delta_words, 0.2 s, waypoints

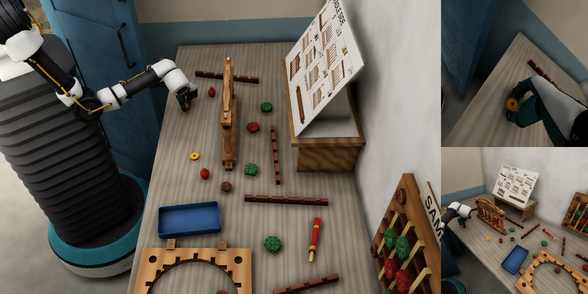R -208 1009 1182, 0 100 0, 11 0 99, 27, tips 14 25 125, 24 67 126, 6 67 125, -10 41 59, -21 41 54. Base. Camera 1024, -5 73 68, 100 6 0

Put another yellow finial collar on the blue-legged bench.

R right 0 open 3t500497500i500503500m500503500r500500500l501500500
